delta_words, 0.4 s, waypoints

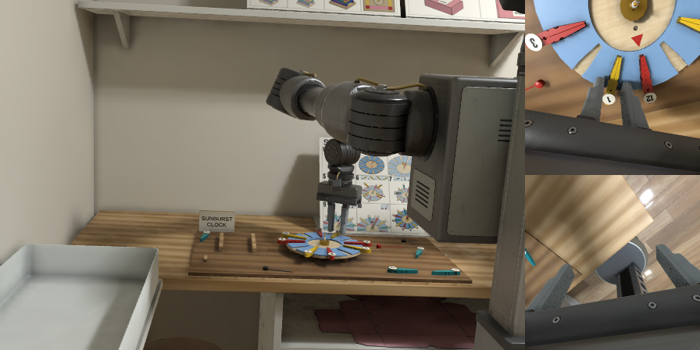R 731 229 1409, 0 100 0, 89 0 -45, 110. L 221 433 1568, 0 100 0, -89 0 46, 23. Camera 488, 1 19 98, 100 -5 0

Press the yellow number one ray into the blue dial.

R left 1 down 1 ccw 1 L down 6 tipaway 0
